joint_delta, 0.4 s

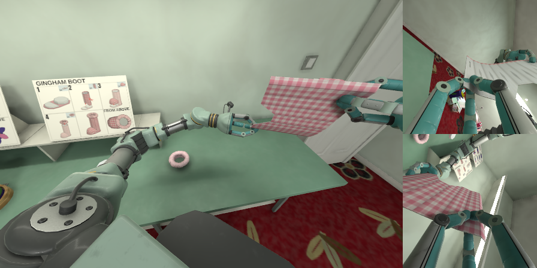R joints 73 45 -42 98 -57 72 98, 472 -90 505, -9 100 -4, -30 1 95, 0, tips 0 -6 145, 3 4 145, -10 2 146. L joints 56 44 -55 92 -47 47 -88, 569 69 307, 20 -98 2, 0 2 100, 0, tips 0 8 146, 2 -5 144, -6 -2 145. Torso joints 366. Base. Head 30 40. Camera 100 42 630, 66 38 -65, 50 -87 0

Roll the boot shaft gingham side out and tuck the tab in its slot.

R500500500500500499500522t500518488i478485480m528488479 L462477587515392531125522t500478486i481516482m525513480 B500500500 E499501
